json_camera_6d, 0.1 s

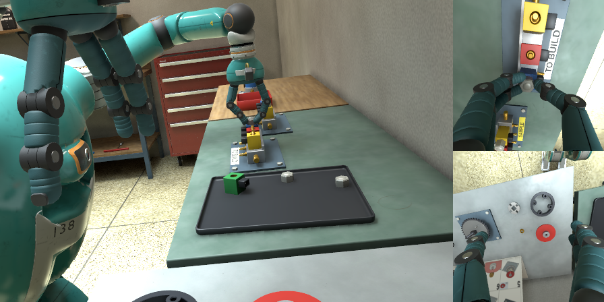R -101 -5 326, 13 95 30, 17 -32 93, 126, tips 0 -75 146, 12 74 147, -12 74 147. L 60 -82 1011, 13 95 29, -99 13 1, 13, tips 0 16 145, 12 -12 145, -12 -16 146. Base. Camera 317, -13 -95 -30
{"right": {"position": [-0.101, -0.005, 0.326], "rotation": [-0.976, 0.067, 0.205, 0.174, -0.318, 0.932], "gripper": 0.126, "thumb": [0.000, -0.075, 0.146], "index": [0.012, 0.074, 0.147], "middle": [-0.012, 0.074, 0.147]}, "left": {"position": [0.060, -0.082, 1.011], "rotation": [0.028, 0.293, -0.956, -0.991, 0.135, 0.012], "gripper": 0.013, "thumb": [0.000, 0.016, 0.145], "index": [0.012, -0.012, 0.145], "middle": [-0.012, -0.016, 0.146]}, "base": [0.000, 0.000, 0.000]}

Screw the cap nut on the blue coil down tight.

{"right": {"position": [-0.101, -0.005, 0.326], "rotation": [-0.976, 0.067, 0.205, 0.174, -0.317, 0.932], "gripper": 0.126, "thumb": [0.000, -0.075, 0.146], "index": [0.012, 0.074, 0.147], "middle": [-0.012, 0.074, 0.147]}, "left": {"position": [0.061, -0.085, 1.014], "rotation": [0.028, 0.299, -0.954, -0.991, 0.134, 0.013], "gripper": 0.000, "thumb": [0.000, 0.010, 0.143], "index": [0.012, -0.009, 0.144], "middle": [-0.012, -0.011, 0.144]}, "base": [0.000, 0.000, 0.000]}
